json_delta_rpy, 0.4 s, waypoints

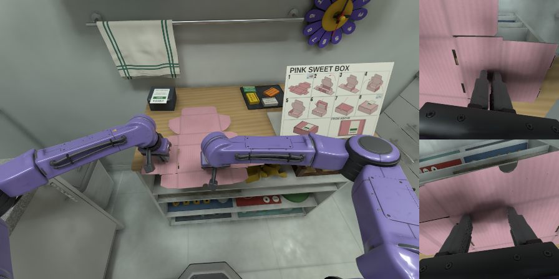R 485 -41 868, 35 1 -94, -1 100 1, 60. L 529 149 869, 21 -11 -97, 16 98 -8, 10. Base. Camera 126 -6 1440, 65 -3 -76, -5 -100 0

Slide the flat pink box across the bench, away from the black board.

{"right": {"position": {"x": 5.5, "y": -17.2, "z": -2.4}, "rotation": {"roll": -0.6, "pitch": 0.8, "yaw": 2.2}}, "left": {"position": {"x": 51.5, "y": 30.0, "z": 38.4}, "rotation": {"roll": -25.0, "pitch": 1.6, "yaw": 6.6}, "grip": 0.38}}
